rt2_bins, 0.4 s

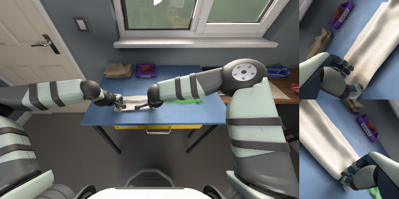R 505 -6 834, 0 -1 -100, 100 6 0, 0, tips 13 32 105, 17 42 105, 4 42 105, -11 38 102. L 502 180 846, 0 0 -100, -100 6 0, 33, tips 12 -16 104, 18 -62 105, 3 -63 105, -11 -62 102. Base. Head 0 49. Camera 131 1 1328, 66 0 -75, 0 -100 0

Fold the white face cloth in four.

0 128 128 128 128 128 128 255 128 128 128 128 128 128 128 128 128 128 128 128 136 125 129 128 128 128 148 128 128 128 128 128 128 128 128 128 128 128 128 128 128 128 128 128
